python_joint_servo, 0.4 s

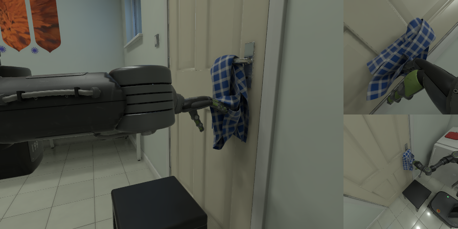R joints 95 21 81 96 17 82 -85, 619 48 828, 61 -10 -78, 78 -12 62, 81, tips 16 1 114, 24 96 111, 8 100 115, -11 97 112, -29 94 93. Torso joints 557. Camera 244 -491 974, 38 90 -20, 92 -39 -1
arm.servo_j([1.652, 0.364, 1.421, 1.672, 0.305, 1.426, -1.483])
arm.gripper.move(0.081)
arm.move_thumb(0.016, 0.001, 0.114)
arm.move_index(0.024, 0.096, 0.111)
arm.move_middle(0.008, 0.100, 0.115)
arm.move_ring(-0.011, 0.097, 0.112)
arm.move_little(-0.029, 0.094, 0.093)
torso.move(0.557)

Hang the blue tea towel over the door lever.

arm.servo_j([1.656, 0.375, 1.418, 1.711, 0.306, 1.452, -1.473])
arm.gripper.move(0.083)
arm.move_thumb(0.016, -0.003, 0.114)
arm.move_index(0.025, 0.101, 0.110)
arm.move_middle(0.006, 0.102, 0.115)
arm.move_ring(-0.011, 0.102, 0.110)
arm.move_little(-0.029, 0.097, 0.090)
